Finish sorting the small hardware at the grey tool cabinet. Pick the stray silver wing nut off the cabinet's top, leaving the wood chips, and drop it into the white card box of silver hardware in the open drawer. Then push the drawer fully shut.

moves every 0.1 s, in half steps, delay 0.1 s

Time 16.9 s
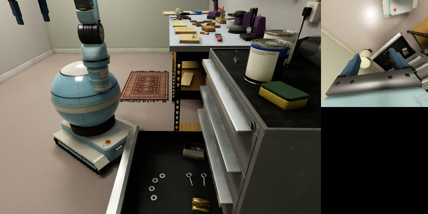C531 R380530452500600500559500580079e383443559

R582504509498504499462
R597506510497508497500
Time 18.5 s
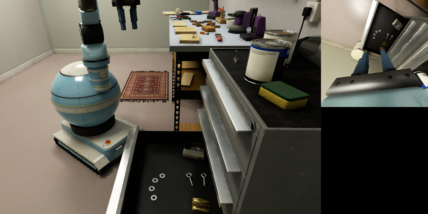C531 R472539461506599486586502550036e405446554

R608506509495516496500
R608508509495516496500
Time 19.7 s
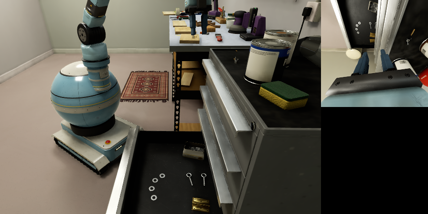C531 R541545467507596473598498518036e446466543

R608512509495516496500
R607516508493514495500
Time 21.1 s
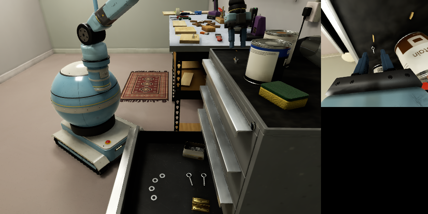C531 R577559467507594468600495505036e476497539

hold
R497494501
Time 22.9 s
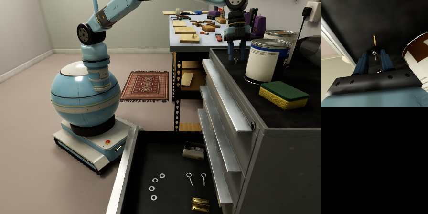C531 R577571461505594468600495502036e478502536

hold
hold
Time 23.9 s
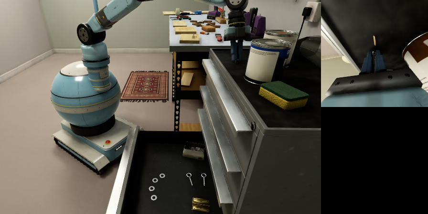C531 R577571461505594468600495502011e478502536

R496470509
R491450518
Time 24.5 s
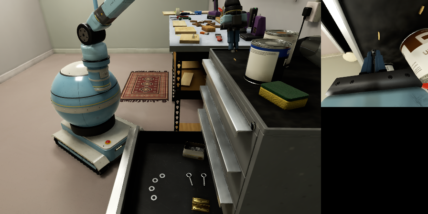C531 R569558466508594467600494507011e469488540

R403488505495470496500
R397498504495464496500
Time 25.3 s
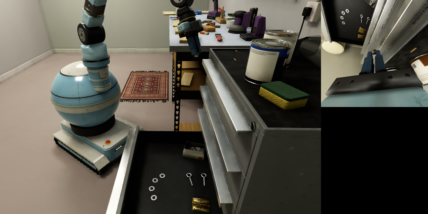C531 R534568467529590468584491553011e436462541

R495602513493464495500
R506606513493462495500
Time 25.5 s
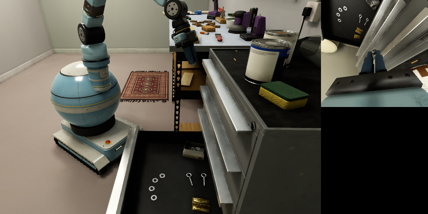C531 R533581469536589471574492567011e435464535

R506604513493462495500
R506604513495464496500
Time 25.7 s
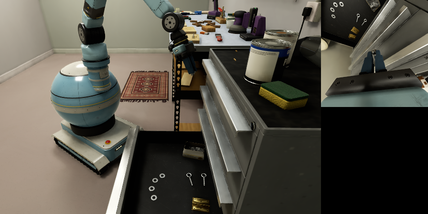C531 R533590470540588474567492574011e436467531

R507604516493464495500
R506604513493462495500
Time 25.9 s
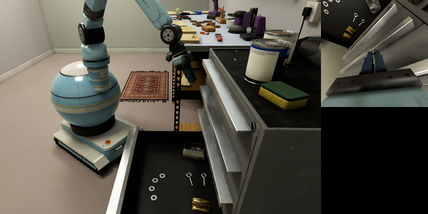C531 R534604472546586478553493584011e437475521

R505604515493462495500
R506604513493464495500
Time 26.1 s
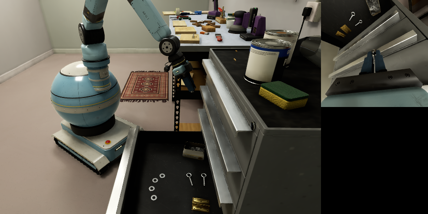C531 R535613473549585482544494590011e437479517

R507602516493464495500
R505602515495462496500
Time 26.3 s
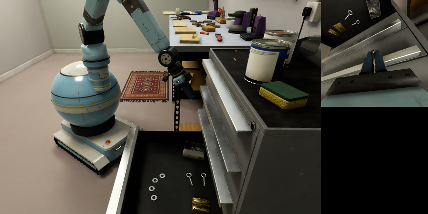C531 R536627475553584487528497596011e438491505

R503604514495464496500
R503606514495468496500
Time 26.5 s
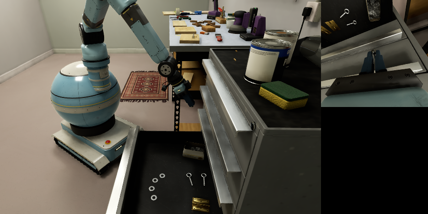C531 R536638476555583493515498599011e437502496

R502606516495474496500
R501608513497486497500
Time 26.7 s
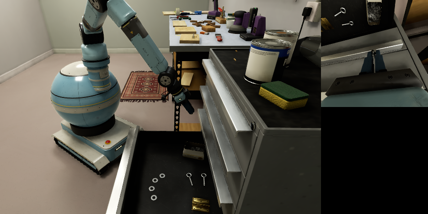C531 R537647477557582497507499600011e437507493

R504608512
R504608512e558576501
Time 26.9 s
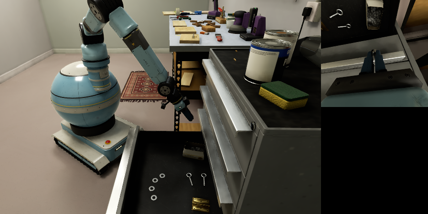C531 R537659479558582499503500600011e439517489

R502606512e554576504
R502598512e548576504
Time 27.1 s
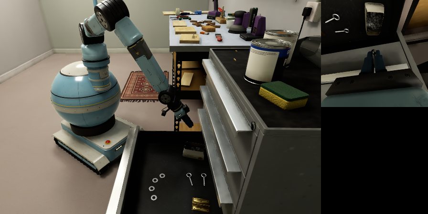C531 R537671480558582499503500600011e444526488

R501590509e539572505
R502574507e531562504
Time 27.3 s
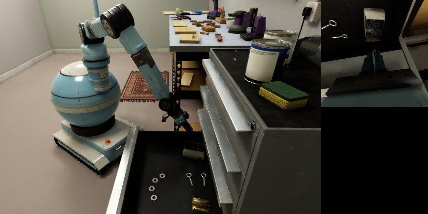C531 R538684481558582498503500600011e451538489

R500558506e523552503
R500538504e516536504
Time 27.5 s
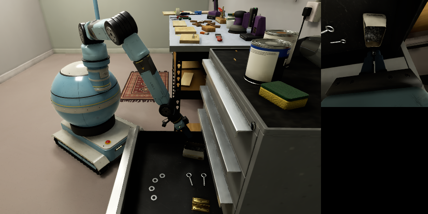C531 R538690482558582498503500600011e453543489

R501524503e512524503
R501510503e506512502
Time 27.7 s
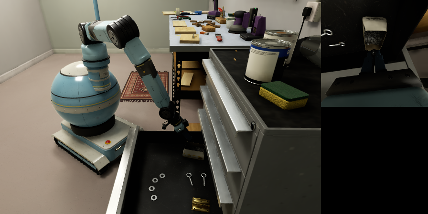C531 R538693482557582498503500600011e454545489

Re502504501
R498496499500498500500
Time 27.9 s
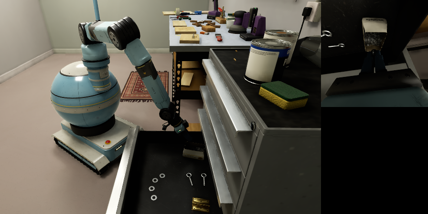C531 R538694482557582498503500600011e455547489

hold
R498496499500500500500
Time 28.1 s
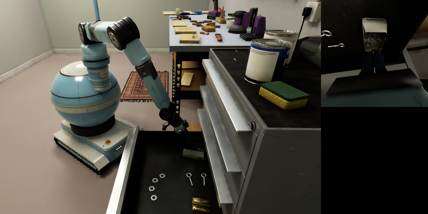C531 R538694482557582499502500600011e454547488

R501502503
R502516501
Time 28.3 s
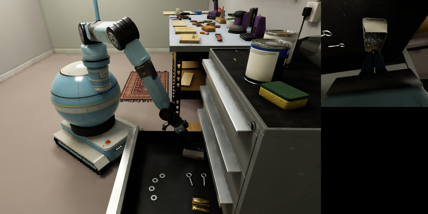C531 R538694482557582499502500600011e454547489

R506534500
R515548500
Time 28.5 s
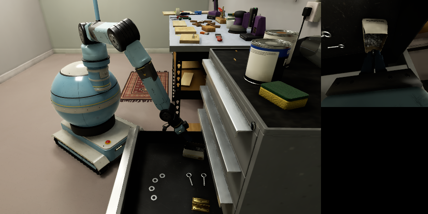C531 R539698482557582499502500600011e455551489

R524552499
R524546499
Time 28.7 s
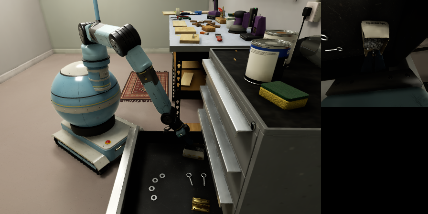C531 R540703482557582499502500600011e455554489

R522534500
R517520500
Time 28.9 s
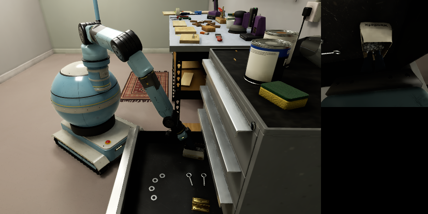C531 R543708482557582499502500600011e457563489

R511510500500500500510
R504502501500500500508
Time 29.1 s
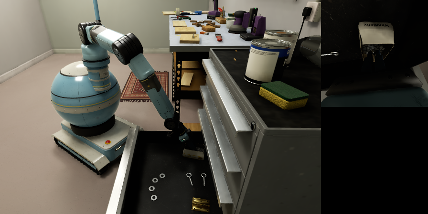C531 R545710482557582499502500600011e457565489

R500498500
hold
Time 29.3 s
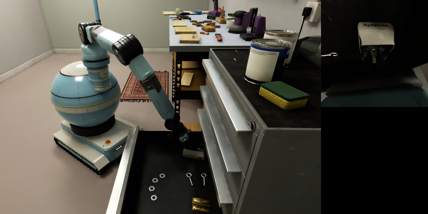C531 R545710482557582499502500600018e457565489

hold
hold
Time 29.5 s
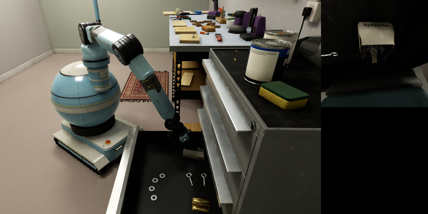C531 R545710482557582499502500600019e457565490

hold
hold
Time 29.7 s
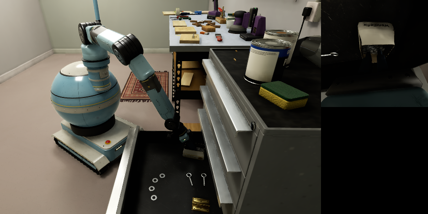C531 R545710482557582499502500600019e457565490

R491486501
R483472500
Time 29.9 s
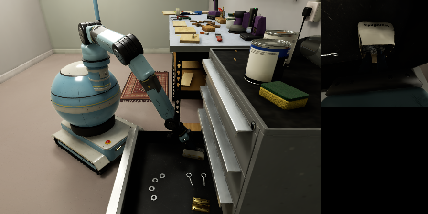C531 R544710482557582499502500600019e457564490

R470454501
R458438503
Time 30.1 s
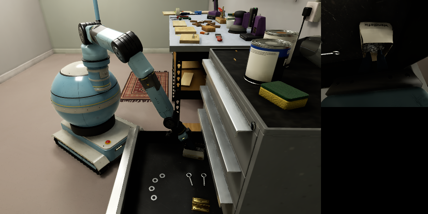C531 R542707482557582499502500600019e457562489

R447420503
R439412502
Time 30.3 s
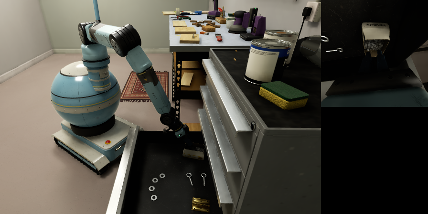C531 R536698482557582498503500600019e454549488

R430412498
R421420494e448412490
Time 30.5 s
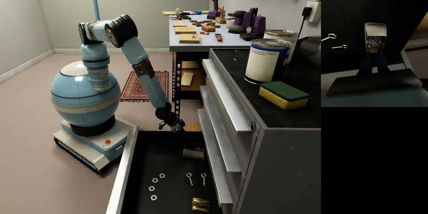C531 R529689482558582498503500600019e450539488

R409438485
R403456479
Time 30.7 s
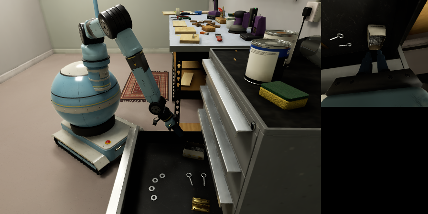C531 R522683481557582498503500600019e447534487

R396476470
R395488467
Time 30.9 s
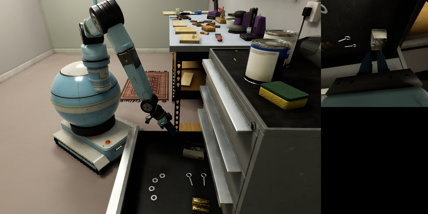C531 R509679477557582498503500600019e435527483

R394496464
R393498466
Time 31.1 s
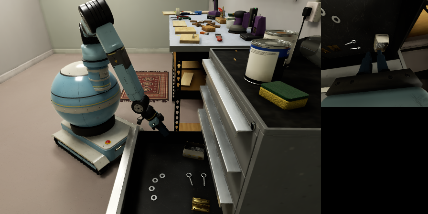C531 R498679473557582498503500600019e424527479

R394498464
R394498464
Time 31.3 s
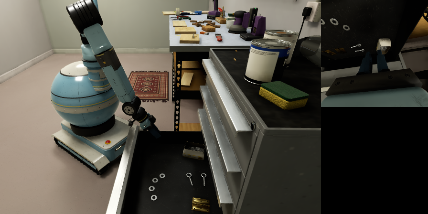C531 R489679471557582498503500600019e419527477

R394496464
R394496464
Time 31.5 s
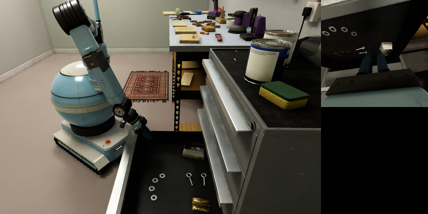C531 R475679466557582498502500600019e400527473

R394498464
R394498464e351524495
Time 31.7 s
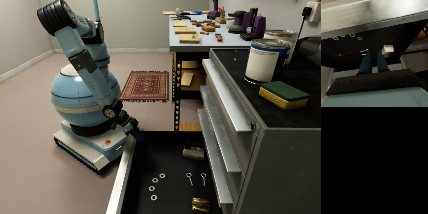C531 R467679463557582498502500600019e393528472

R396498465e400504503
R399498467e458482509
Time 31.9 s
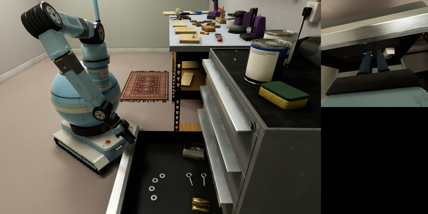C531 R453679458557582498503500600019e373530471

R409502470e488478508
R419508472e492490503
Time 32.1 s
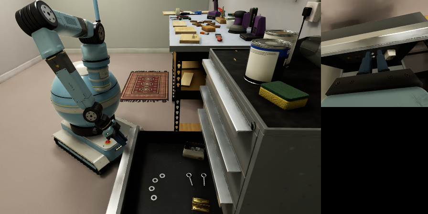C531 R445679455557582498503500600019e372529472

R439530476
R458550481
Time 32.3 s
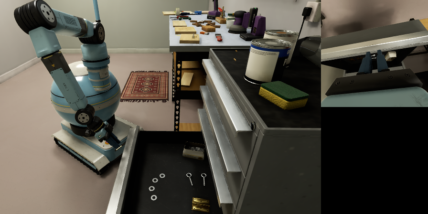C531 R436682452558582499502500600019e370529472

R484560492
R500554496
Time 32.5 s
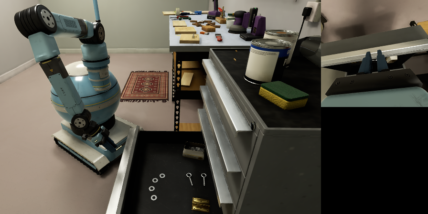C531 R434687451557582499502500600019e370532471

R507540498
R506524500e493530495
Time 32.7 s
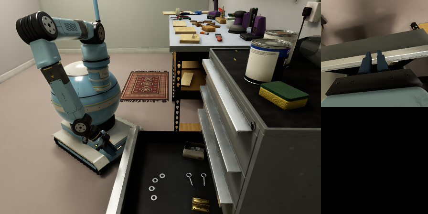C531 R435693450557582499502500600019e370540469

R504510500
hold
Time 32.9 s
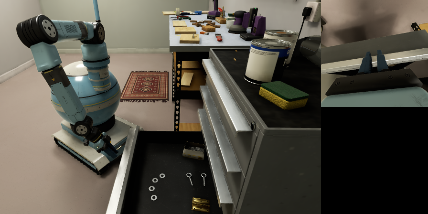C531 R435695450557582499502500600019e370541469

hold
hold
R508500501
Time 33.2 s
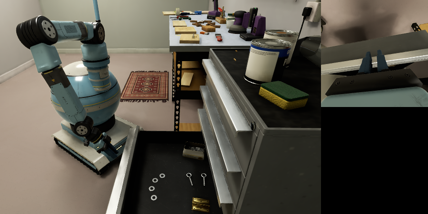C531 R435695450557582499502500600019e370542469

R520504499
R529504498
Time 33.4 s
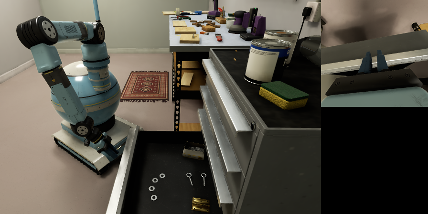C531 R437696450557582499502500600019e371543469

R533502498
R537500500
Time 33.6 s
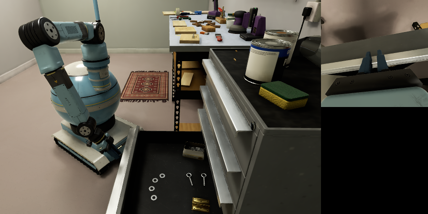C531 R440696450557582499502500600019e373544468

R543500500
R561498498e527514496
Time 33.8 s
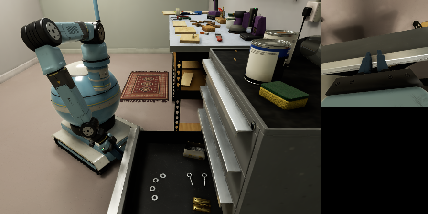C531 R443696450557582499503500600019e374544468

R576498498
R593498498
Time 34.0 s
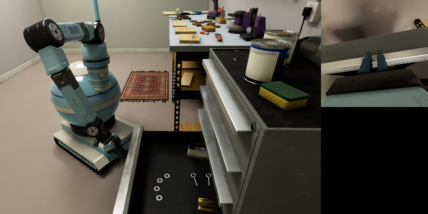C531 R450696450557582499503500600019e376545468

R604498498
R612498499
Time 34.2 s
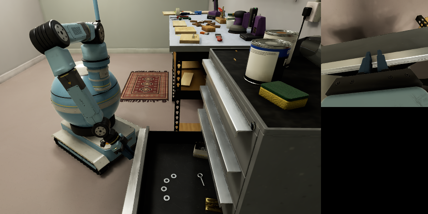C531 R462697449557582498503500600019e386547467

R612498499e577518500
R612498499e582516505
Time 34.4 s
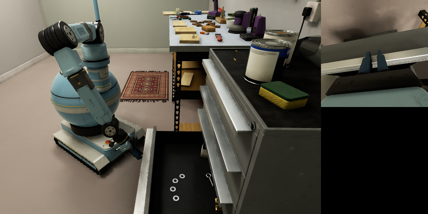C531 R471697449557582498503500600019e390548467

R612498499e593512509
R613496497e604508515
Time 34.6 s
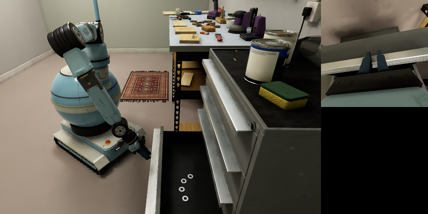C531 R482697449557582498503500600019e399549468

R612496499
R612496499
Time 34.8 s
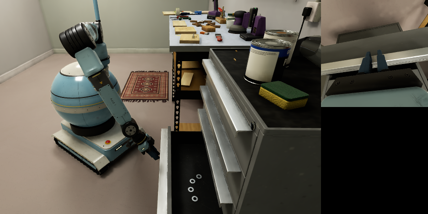C531 R494697449557582498503500600019e409550469

R612496499
R610496499
